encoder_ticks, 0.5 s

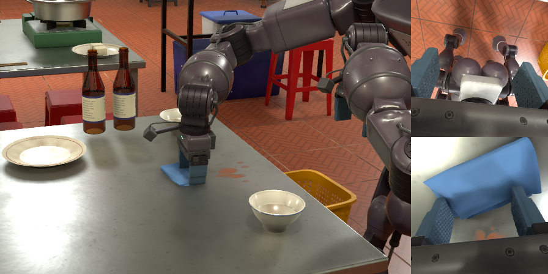R joints 98 55 -61 92 -114 87 -118, 771 -157 636, 0 -6 -100, -8 -99 6, 74. L joints 98 46 -51 144 78 -115 111, 490 64 801, 0 0 -100, 0 -100 0, 94. Torso joints 27. Camera 1310 1191 1273, -36 -86 -36, -93 38 3
3165,2676,1353,3091,748,3038,710,74,3166,2573,1470,3684,2939,738,3312,94,27

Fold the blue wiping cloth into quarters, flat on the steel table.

3172,2661,1345,3080,742,3049,717,54,3167,2573,1471,3684,2940,738,3312,94,26
